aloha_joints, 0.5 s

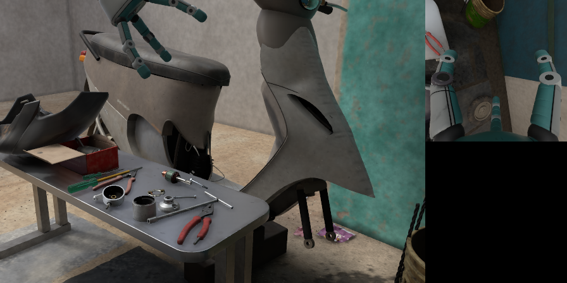R joints 55 6 113 15 66, 313 -358 871, 41 -58 -70, -58 -76 29, 119, tips 0 -69 123, 59 34 123, -59 34 123. Torso joints 369. Camera -156 -843 932, 73 61 -30, 65 -76 1
[0.955, 0.099, 1.980, 0.267, 1.157, 1.00, 0.000, -0.069, 0.123, 0.059, 0.034, 0.123, -0.059, 0.034, 0.123, 0.369]

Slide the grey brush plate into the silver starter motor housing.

[0.895, 0.109, 2.061, 0.197, 1.007, 0.84, 0.000, -0.057, 0.123, 0.049, 0.028, 0.123, -0.049, 0.028, 0.123, 0.369]
